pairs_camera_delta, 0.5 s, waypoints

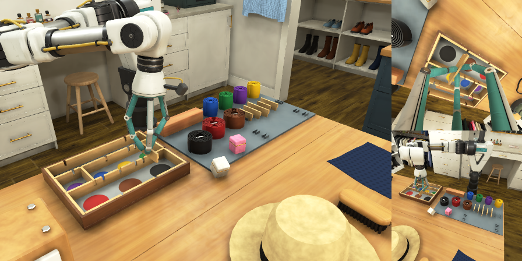R -123 43 835, -9 90 42, -74 22 -63, 9, tips 0 -3 198, 12 8 199, -12 8 200. Base. Camera 543, -1 -87 -49

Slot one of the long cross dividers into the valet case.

position x=-76 y=+53 z=-58 rotation rx=-0.8 ry=-0.5 rz=+0.9 grip=+3 thumb thumb_x=+0 thumb_y=+20 thumb_z=-9 index index_x=-6 index_y=-16 index_z=-5 middle middle_x=+7 middle_y=-18 middle_z=-6 | base forward=+0 left=+0 turn_left=+0.0
